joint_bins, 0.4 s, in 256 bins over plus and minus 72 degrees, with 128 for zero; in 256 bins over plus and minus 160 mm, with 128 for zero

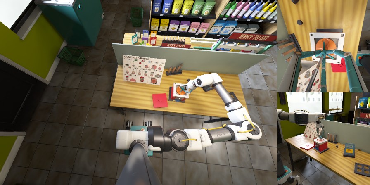R joints 95 86 -99 105 -91 71 56, 475 -425 193, 22 7 -97, -78 61 -13, 17, tips 0 -15 199, 13 7 199, -13 7 199. Torso joints 366. Base. Camera 57 -10 1125, 36 2 -93, 3 -100 -1

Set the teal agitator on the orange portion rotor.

125 127 127 127 127 125 128 4 128 128 128 128 128 128 128 128 128 128 128 128 128
